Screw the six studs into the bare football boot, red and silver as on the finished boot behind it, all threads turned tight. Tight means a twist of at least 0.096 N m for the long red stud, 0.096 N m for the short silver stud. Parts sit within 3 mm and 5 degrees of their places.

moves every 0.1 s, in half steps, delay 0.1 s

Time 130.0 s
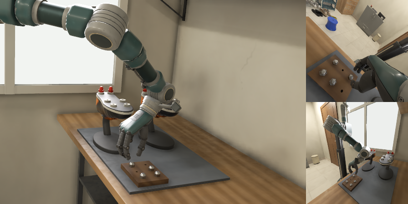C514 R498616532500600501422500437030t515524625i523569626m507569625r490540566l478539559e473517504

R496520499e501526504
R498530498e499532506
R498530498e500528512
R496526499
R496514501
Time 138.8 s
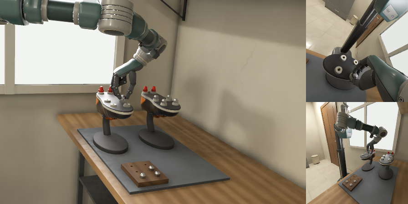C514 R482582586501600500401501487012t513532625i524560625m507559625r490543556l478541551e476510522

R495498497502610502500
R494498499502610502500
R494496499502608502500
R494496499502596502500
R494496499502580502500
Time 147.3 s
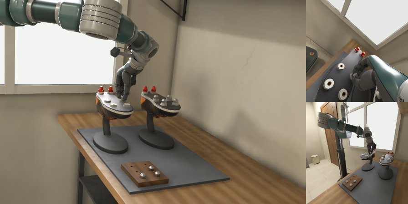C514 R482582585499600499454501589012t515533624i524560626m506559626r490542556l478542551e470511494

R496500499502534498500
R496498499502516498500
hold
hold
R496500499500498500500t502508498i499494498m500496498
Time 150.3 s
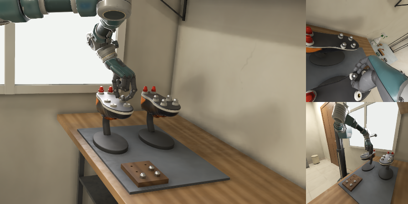C514 R482582585499600500598501478025t515527624i524567625m506567625r490540566l479539559e475499520

R496498501500386500500e478536374
R498498498502388500500
R500498498502400500500
R500496500504414499500e472518430
R500498502502438500500
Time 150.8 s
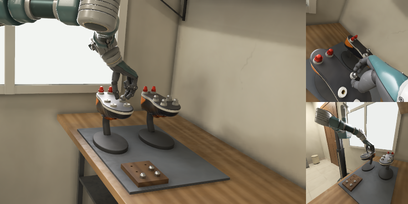C514 R482582585500600499573501568025t515527624i524567625m506567625r490540566l479539559e469505492

R502500500502460500500
R500500500502480500500
R498498500
hold
R498498500500500500500
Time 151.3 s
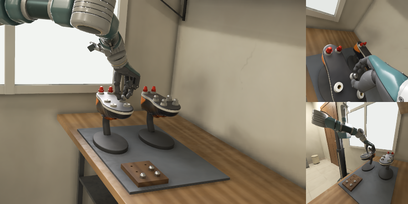C514 R482582585500600500552500585025t515527624i524567625m506567625r490540566l479539559e467507486

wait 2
R498500498t500502500i500499500m500498500
Rt500504500i500497500m500495500
R498500498500502500500
Rt500504500i500497500m500495500
R496498501500504500500t500503500i500497500m500495500
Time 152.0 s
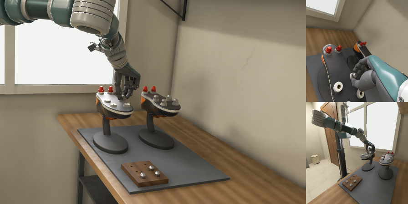C514 R482582585500600500553500585018t515530624i524564625m506563625r490540566l479539559e467507486

R496498501500510500500t500503500i500497500m500495500
R496500501498520500500t500501500i500497500m500500499
R496500501498532500500t500499500i500496500m500501499
R496500501500552500500t501503499i499500500m500497499
R496500501500572500500t501508498i499499499m500494499r500501498l500500498
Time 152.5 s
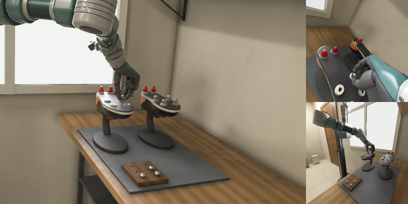C514 R482582585499600499568501574015t514531624i524561625m506561625r490540566l479539559e468507488

R496500501500590500500t502510498i499498499r500500497
R496500501500602500500t502510497i500496499m499494498r500500497l501500497
R496500503500606498500t502511497i500495499r500500497e528498601
R498500502498608500500t501512496i499495498m500494497r500500497l501501498
R498498500498608500500r500500497l500500498
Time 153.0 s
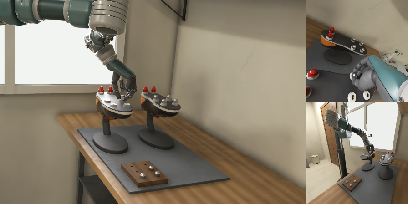C514 R482582585500600501600500497012t515533624i524561625m506559625r490540562l479539556e474508506

R498500500498608500500r500500497l500500498
R498500500498608500500l500500498
R498498500498608500500r500501497l500501498
R500498498500608500500
R500498498500608500500
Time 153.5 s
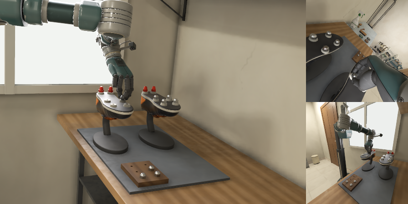C514 R482582585500600500555500416012t514533624i523561624m507559625r490540558l479540553e476512527

R500498498500610502500i500496499r500501499l500501499
R500498498500610502500
R499498496500608500500
R497498496500608500500t502512496r499501499l500501499
R497498496502610500500e505444495
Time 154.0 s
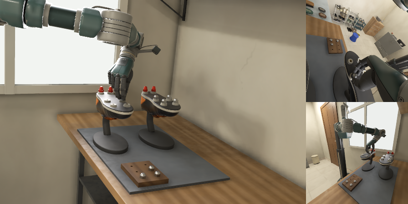C514 R482582585501600500462500407012t514532624i524560624m507559625r490541557l478541552e475519533

R499498496502610502500
R499496496502614500500
R499498496502612502500t503514496i499498499r500501500
R497498496502608502500t504513496e501482433
R497498496502608502500
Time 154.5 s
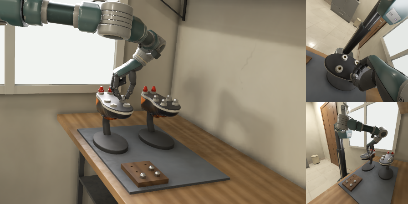C514 R482582585501600500402500479012t513532624i523560624m507558625r490543556l478542551e476513525

R497498496502610500500
R497498496502610500500
R497496496502610500500
R497496496502606500500
R495496497502594502500
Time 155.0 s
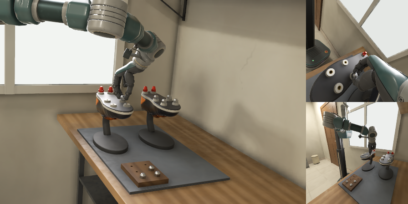C514 R483582585501600499428501569012t514533623i523561624m507559625r490543556l478542551e473510502

R496496499504578501500
R496496499502556500500
R494496499502536500500
R494496501502520500500t503511497i500495499m499492497
hold
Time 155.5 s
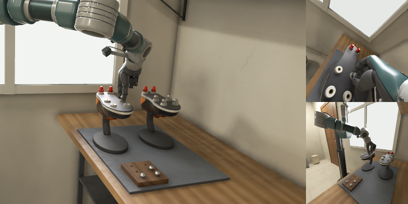C514 R483583585500600499473500596012t514534623i523561625m507560625r490543556l478542551e468509489

hold
R496496499
Rt503509498i499497499m500495498
R496496499500496500500t501503499i500499499m500498499
R496496499500492500500t500499500i500501500m500501500e502496508
R496498499500480498500t500499500i500501500m500501500e504494511
